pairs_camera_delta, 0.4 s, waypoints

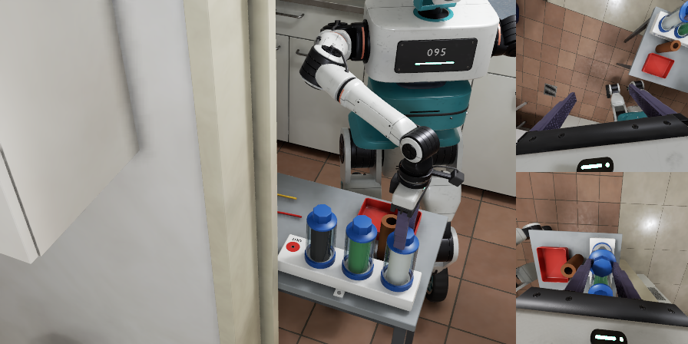R 332 143 1451, 3 76 64, -49 57 -66, 51. L 697 -159 1479, 3 77 64, -100 4 0, 128. Base. Camera 1248, -3 -77 -64

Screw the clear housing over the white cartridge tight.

R: position x=+0 y=+0 z=+0 rotation rx=-0.2 ry=-4.9 rz=-4.1 grip=+6 | base forward=+0 left=+0 turn_left=+0.0
